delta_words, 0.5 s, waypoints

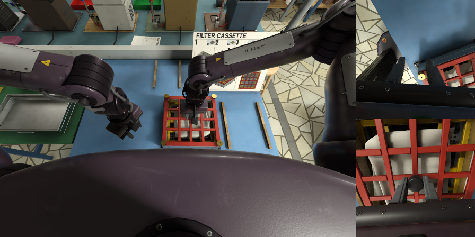R 62 573 277, 0 100 1, -100 0 -3, 28. L -167 486 176, 0 100 0, 49 0 87, 40. Base. Camera 668, 0 91 42, 100 0 0

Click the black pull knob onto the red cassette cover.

R right 2 down 20 near 2 cw 1 close 28 L right 1 near 1 tipaway 0 B501500500
